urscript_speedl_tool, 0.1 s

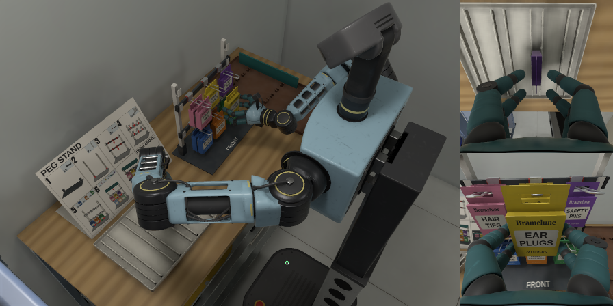R 13 1015 1049, -81 20 54, 56 1 83, 65, tips 19 -40 131, 19 40 131, -19 41 131, -19 -40 131. L -218 1097 696, 0 100 0, 59 0 81, 33, tips 19 24 131, 19 -25 131, -19 -25 132, -19 25 132. Base. Camera 2015, 0 77 63, 100 0 0

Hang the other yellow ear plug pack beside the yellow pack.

speedl(in_tool([-0.006, -0.001, 0.005, 0.00, 0.00, 0.00]), a=5) # right
rq_move(142) # right
set_thumb([0.000, 0.000, 0.000]) # right
set_index([0.000, 0.000, 0.000]) # right
set_middle([0.000, 0.000, 0.000]) # right
set_ring([0.000, 0.000, 0.000]) # right
speedl(in_tool([0.000, 0.006, 0.015, 0.00, 0.00, 0.00]), a=5) # left
rq_move(179) # left
set_thumb([0.000, 0.000, 0.000]) # left
set_index([0.000, 0.000, 0.000]) # left
set_middle([0.000, 0.000, 0.000]) # left
set_ring([0.000, 0.000, 0.000]) # left
set_base([0.000, 0.000, 0.00])
